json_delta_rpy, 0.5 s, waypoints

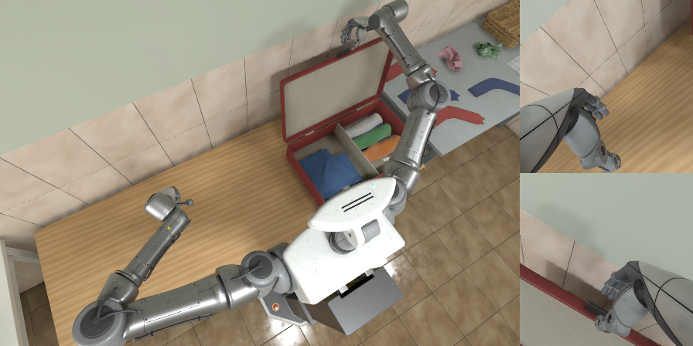R 736 -583 592, 2 14 -99, 100 0 2, 38, tips 14 24 134, 25 78 135, 7 78 135, -11 78 132. L 482 376 410, -20 3 -98, -97 14 21, 74, tips 11 -6 134, 24 -96 135, 7 -96 135, -11 -96 131. Base. Camera 57 257 1459, 34 -20 -92, -49 -87 1

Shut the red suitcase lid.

{"right": {"position": {"x": 0.5, "y": 0.4, "z": -0.2}, "rotation": {"roll": 0.1, "pitch": 0.0, "yaw": 0.0}, "thumb": {"thumb_x": -0.2, "thumb_y": -0.3, "thumb_z": 0.0}, "index": {"index_x": 0.0, "index_y": 0.2, "index_z": 0.0}, "middle": {"middle_x": 0.0, "middle_y": 0.1, "middle_z": 0.1}}, "left": {"position": {"x": 0.0, "y": -0.1, "z": 0.1}, "thumb": {"thumb_x": -0.3, "thumb_y": 0.4, "thumb_z": -0.2}, "index": {"index_x": 0.2, "index_y": 0.0, "index_z": -0.4}, "middle": {"middle_x": 0.7, "middle_y": 0.1, "middle_z": 0.1}, "ring": {"ring_x": 0.1, "ring_y": -0.4, "ring_z": 0.4}}, "base": {"forward": 0.0, "left": -0.1, "turn_left": 0.0}}
